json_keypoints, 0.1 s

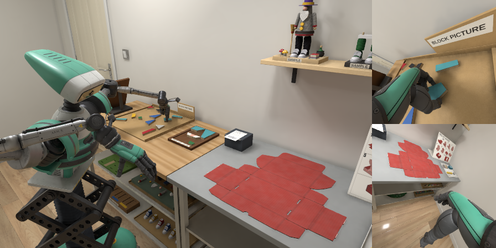R 404 -290 226, 0 0 -100, 100 0 0, 96, tips 15 -12 123, 21 106 124, 4 106 125, -13 107 122, -28 104 102. L 387 698 27, -2 0 -100, 0 -100 0, 21, tips 15 -22 124, 16 -72 125, 7 -44 71, -10 -40 63, -21 -39 57. Base. Camera 624 -1036 725, -6 92 -39, 100 5 -3
{"right": {"points": [403.8, -289.7, 345.6, 345.7, -289.7, 225.7, 461.7, -289.7, 225.6], "thumb": [14.9, -12.0, 123.1], "index": [21.1, 105.6, 124.2], "middle": [3.9, 106.3, 125.3], "ring": [-12.6, 106.7, 121.6], "little": [-28.2, 104.3, 102.2]}, "left": {"points": [388.9, 697.0, 146.6, 386.8, 677.2, 26.5, 386.8, 717.9, 26.7], "thumb": [15.2, -22.2, 123.9], "index": [15.5, -72.4, 125.3], "middle": [6.7, -43.6, 71.0], "ring": [-9.8, -40.1, 63.1], "little": [-20.9, -39.1, 56.7]}, "base": [0.0, 0.0, 0.000]}

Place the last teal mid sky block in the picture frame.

{"right": {"points": [403.8, -289.8, 345.6, 345.7, -289.8, 225.6, 461.7, -289.7, 225.6]}, "left": {"points": [390.3, 696.0, 161.9, 387.9, 683.6, 41.8, 388.4, 709.6, 42.0], "thumb": [16.0, -31.0, 122.3], "index": [16.3, -63.1, 123.5], "middle": [6.7, -43.6, 68.0], "ring": [-9.8, -40.2, 61.0], "little": [-20.4, -39.6, 54.7]}}
